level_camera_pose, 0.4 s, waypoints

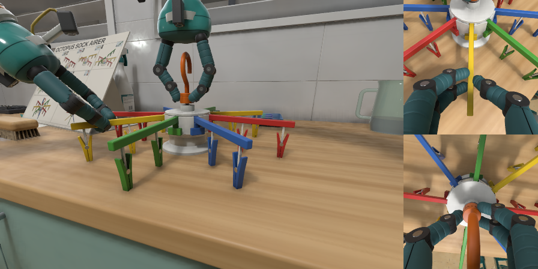R -29 10 344, 0 100 0, 99 0 -14, 17, tips 0 -18 146, 12 17 147, -12 15 146. L -158 49 284, 60 75 27, 41 0 -91, 3, tips 0 10 145, 12 -10 146, -12 -9 147. Base. Head 0 14. Camera 1003, 0 25 97, 100 0 0
R493502336500600500599500486017t500500500i500500500m500500500 L461512321560575527541500409003t500500500i500500500m500500500 B500500500 E500500

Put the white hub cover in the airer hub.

R493502336500600500585500553032t500490500i500509500m500510500 L461512321559576527542500409000t500489495i500507497m500510496 E502499
